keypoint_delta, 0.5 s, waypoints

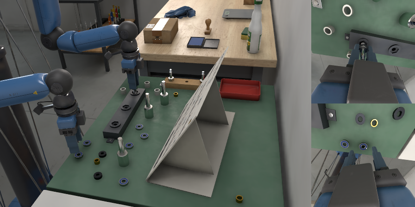R -297 614 750, 0 100 0, 7 0 -100, 50. L -128 596 1085, 0 100 0, -26 0 -97, 23. Base. Camera 669, -4 54 84, 100 7 0

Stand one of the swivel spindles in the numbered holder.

R500500500500500500500500500 L499512500507499522495499477 B500500500
